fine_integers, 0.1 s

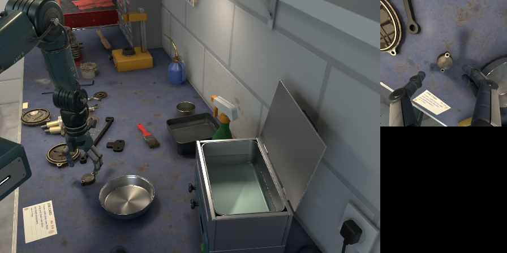R 36 435 62, 0 0 -100, 98 18 0, 65, tips 0 -40 122, 10 39 123, -10 39 123. Camera 648 -166 752, -34 75 -56, 91 42 1
3556,43453,6198,-20100,-24130,-5,6505,0,-4032,12222,967,3888,12331,-967,3938,12318

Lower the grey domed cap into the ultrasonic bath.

3681,43543,6233,-20095,-24135,-8,6484,0,-4038,12271,967,3879,12324,-967,3855,12357
